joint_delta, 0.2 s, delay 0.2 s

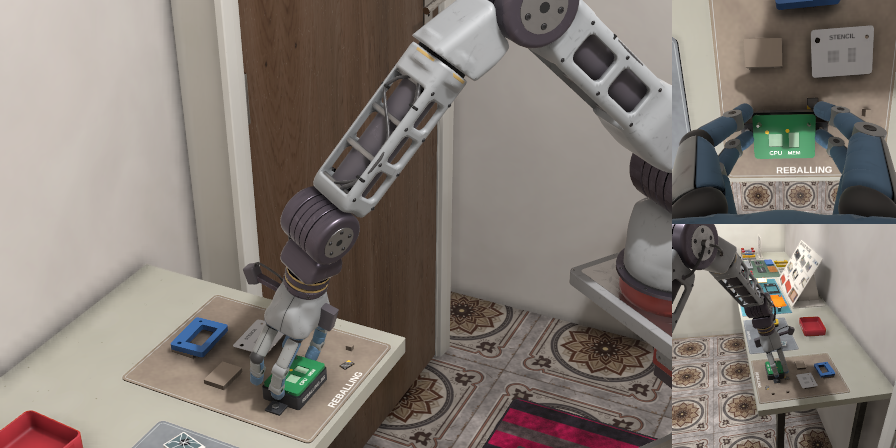R joints 5 38 101 -23 34 159, 912 -105 35, 15 -23 -96, -83 -56 0, 68, tips 18 -42 146, 18 42 147, -18 45 147, -18 -45 147. Torso joints 343. Camera 1392 1053 970, -38 -78 -49, -89 46 -4

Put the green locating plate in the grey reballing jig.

R500500500500500500521t500490500i500510500m500508500r500492500
